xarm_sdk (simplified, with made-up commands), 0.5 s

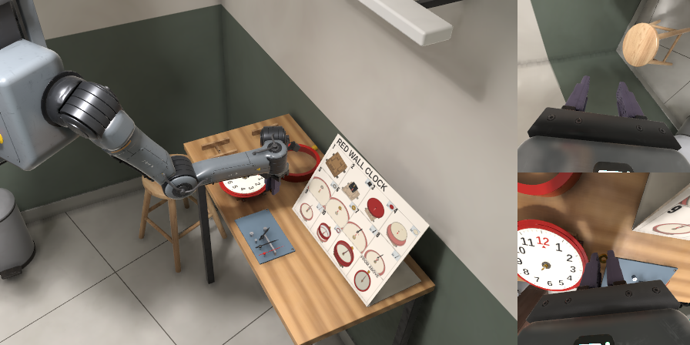R 494 -449 73, 0 0 -100, -18 -98 0, 16. L 416 227 129, 82 2 -57, -57 20 -80, 50. Base. Camera -573 -1083 1279, 62 40 -68, 54 -84 0
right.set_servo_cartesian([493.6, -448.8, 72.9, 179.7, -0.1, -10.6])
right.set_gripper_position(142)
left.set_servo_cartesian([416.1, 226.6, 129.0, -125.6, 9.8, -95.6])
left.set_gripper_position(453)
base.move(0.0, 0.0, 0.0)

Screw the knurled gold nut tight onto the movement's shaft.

right.set_servo_cartesian([508.8, -347.7, 85.2, 180.0, -0.1, 9.0])
right.set_gripper_position(0)
left.set_servo_cartesian([416.1, 226.8, 129.1, -125.6, 9.8, -95.6])
base.move(0.0, 0.1, 0.0)
